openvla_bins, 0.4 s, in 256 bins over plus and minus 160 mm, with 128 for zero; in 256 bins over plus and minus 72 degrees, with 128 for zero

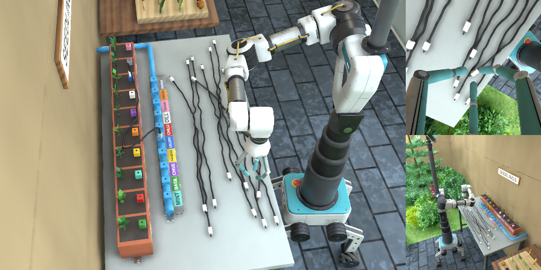R 178 135 1647, 0 62 78, 98 -14 12, 27, tips 0 -20 200, 17 9 200, -17 10 200. Base. Camera 2294, 0 -62 -78

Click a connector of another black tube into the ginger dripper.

127 158 158 128 127 127 17 128 134 128 121 125 128 134 125 128 128 128 128
